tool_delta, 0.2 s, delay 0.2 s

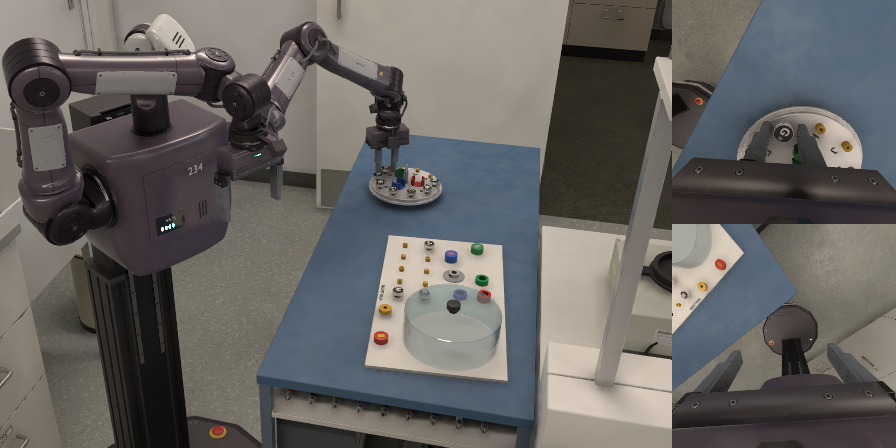R -147 736 1309, 0 100 0, -71 0 -71, 110. L 152 1025 2036, 0 100 0, 95 0 31, 33. Base. Camera 1952, 1 51 86, 100 -1 0

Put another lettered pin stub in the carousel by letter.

R500501500500500500500 L481493466 B500500500
